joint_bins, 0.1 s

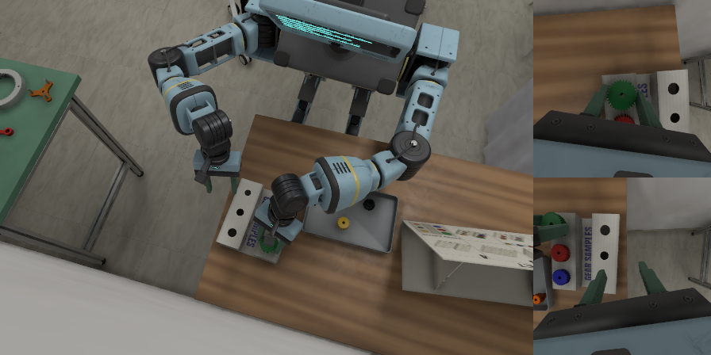R joints 140 37 -78 92 -93 93 39, 631 -182 898, 33 9 -94, 28 -96 0, 57. L joints 139 2 -87 56 -99 79 38, 716 -17 848, 40 -11 -91, -28 -96 -1, 49. Torso joints 197. Base. Camera 887 70 1792, -34 -16 -93, -34 94 -3

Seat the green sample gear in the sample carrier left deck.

128 128 128 128 128 128 128 132 127 129 128 129 128 127 129 91 128 128 128 128
